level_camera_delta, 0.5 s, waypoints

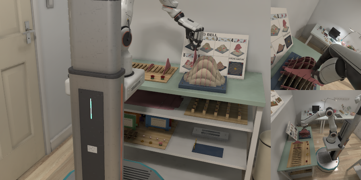R 368 392 1793, 13 99 -4, 90 -13 -41, 0, tips 22 59 176, 23 76 178, 9 64 89, -14 61 80, -31 60 72. Base. Camera 1372, 1 35 94, 100 -2 0

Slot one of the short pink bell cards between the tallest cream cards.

R499515500500499500500t502512496i502488496m500500500r500500500l501500500 B500500500
